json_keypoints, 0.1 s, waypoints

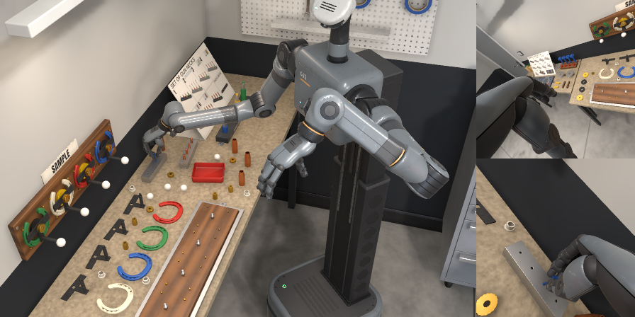R 556 -510 932, -1 0 -100, 90 -43 -1, 2, tips 17 36 123, 24 55 125, 6 56 124, -13 40 62. L 472 380 1431, 0 0 -100, -100 0 0, 96, tips 17 13 122, 29 -106 123, 6 -107 125, -18 -107 121. Base. Camera 1005 1250 2318, -33 -71 -63, -89 45 -3
{"right": {"points": [557.6, -509.6, 1052.1, 546.1, -505.2, 932.2, 566.4, -515.0, 932.0], "thumb": [16.7, 36.1, 123.3], "index": [24.2, 54.6, 124.8], "middle": [5.6, 55.6, 124.5], "ring": [-13.2, 40.4, 61.6]}, "left": {"points": [472.2, 380.5, 1550.8, 414.2, 380.5, 1430.9, 530.2, 380.4, 1430.8], "thumb": [16.9, 12.7, 121.9], "index": [29.1, -106.0, 123.5], "middle": [5.6, -106.9, 124.6], "ring": [-18.0, -107.0, 121.0]}, "base": [0.0, 0.0, 0.000]}

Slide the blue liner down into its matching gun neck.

{"right": {"points": [556.8, -509.9, 1072.0, 546.4, -506.0, 952.1, 564.5, -514.7, 951.9], "thumb": [18.3, 45.0, 120.4], "index": [23.2, 47.7, 123.0], "middle": [5.6, 51.2, 122.5], "ring": [-13.2, 40.4, 59.7]}, "left": {"points": [472.1, 380.8, 1550.8, 414.0, 380.8, 1430.8, 530.0, 380.8, 1430.8]}, "base": [0.7, 0.0, -0.001]}
